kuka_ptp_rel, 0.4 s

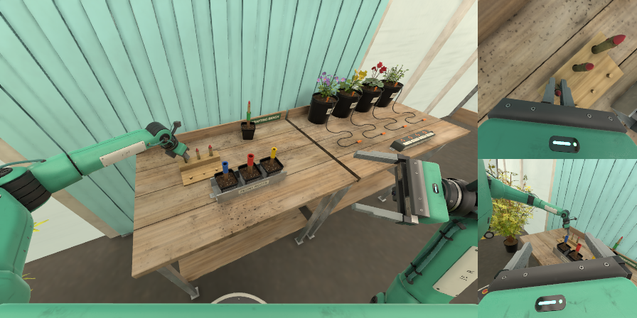R joints 10 21 39 141 -67 92 -42, 358 -258 352, 34 94 -7, 88 -30 37, 110. L joints 74 46 -83 86 -107 60 13, 729 262 76, 37 -20 -91, -48 -88 0, 11. Torso joints 689. Camera 137 0 624, 72 0 -69, 0 -100 0

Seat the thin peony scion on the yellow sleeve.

R: PTP_REL {A1 0.02, A2 0.01, A3 -0.01, A4 -0.06, A5 0.00, A6 0.01, A7 -0.02}
L: PTP_REL {A1 3.97, A2 -0.65, A3 1.51, A4 3.42, A5 0.45, A6 5.67, A7 4.49}
L: GRIP(8.2)
